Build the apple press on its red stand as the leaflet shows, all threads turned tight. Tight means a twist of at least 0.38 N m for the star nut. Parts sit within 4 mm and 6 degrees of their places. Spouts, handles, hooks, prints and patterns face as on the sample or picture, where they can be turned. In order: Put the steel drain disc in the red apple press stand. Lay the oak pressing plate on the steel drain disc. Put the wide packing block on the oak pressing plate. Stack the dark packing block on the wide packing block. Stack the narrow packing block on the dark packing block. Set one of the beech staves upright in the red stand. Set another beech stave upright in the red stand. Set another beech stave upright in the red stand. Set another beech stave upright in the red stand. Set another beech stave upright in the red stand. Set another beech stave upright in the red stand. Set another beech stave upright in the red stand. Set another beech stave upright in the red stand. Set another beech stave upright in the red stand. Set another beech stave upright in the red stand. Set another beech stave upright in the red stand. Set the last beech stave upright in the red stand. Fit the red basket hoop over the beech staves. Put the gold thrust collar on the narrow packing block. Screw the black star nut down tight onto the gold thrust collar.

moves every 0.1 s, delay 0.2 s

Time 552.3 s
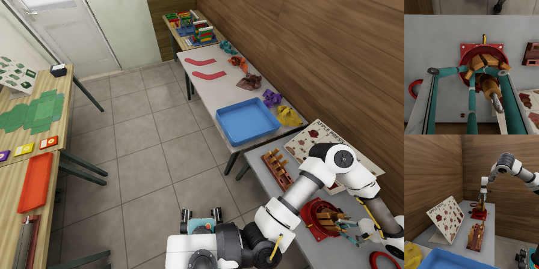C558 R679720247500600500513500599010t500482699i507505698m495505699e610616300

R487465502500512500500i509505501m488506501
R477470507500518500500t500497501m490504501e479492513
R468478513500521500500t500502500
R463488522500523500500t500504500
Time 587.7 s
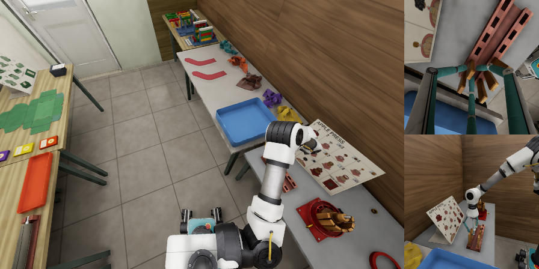C558 R638736352500600500407500462027t500480699i517510699m483510699e571608317

Rt500505500i497498500m504498500
hold
Rt500505500i497498500m504497500
Rt500505500i497498500m504497500
Ri497498500m504497500
Rt500499500i496498500m499500500
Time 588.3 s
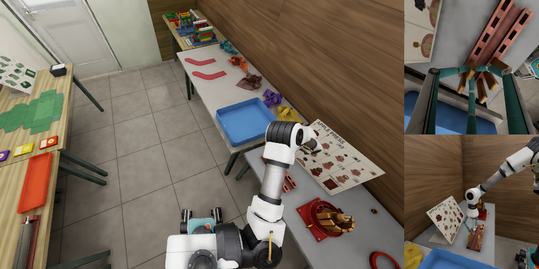C558 R638736352500600500407500462018t500485699i514508699m486508699e571608316

Rt500506498i494496498m507495497
Rt500513495i488492494m515491493
Rt500519493i484490492m521487491
R499498499i487490494m517487492
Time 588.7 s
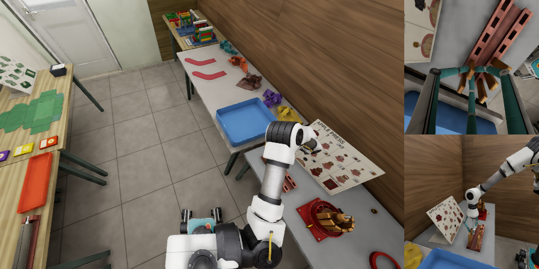C558 R638736352500600500408500462011t500487699i508506698m491507699e571608316

R499489499t500516495i493490497m506489497
R499476499t500512496i496491498m501490498
R499458499i497491498m501489498e494482490
R499444499t500514495
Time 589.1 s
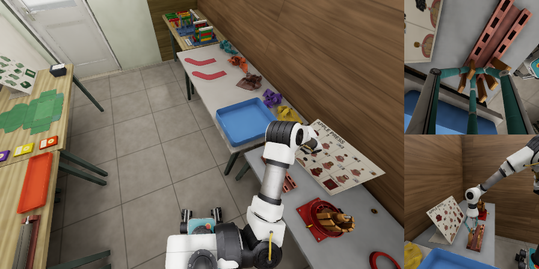C558 R638734352500600500407500462006t500487699i506506697m496506697e571607316

R499438498i498491498
R498439498
R498451498i498490498m501489498
R499464499
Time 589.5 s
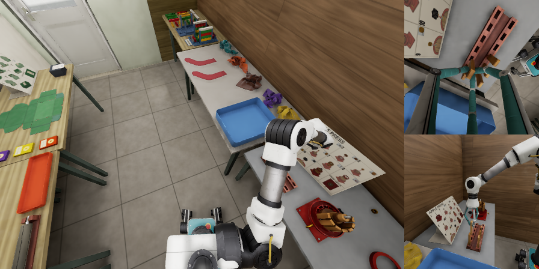C558 R638716352500600500408501462006t500487699i506506697m495506697e567599312

R500480499t500514495i499490498m500489498
hold
hold
hold
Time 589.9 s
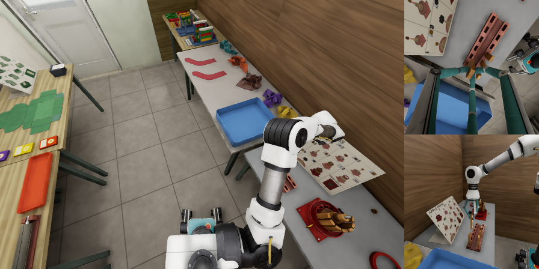C558 R638704352500600500408500462006t500486699i506505698m495505698e563595309

hold
R505500488
R513501477
R523501461
R530501450
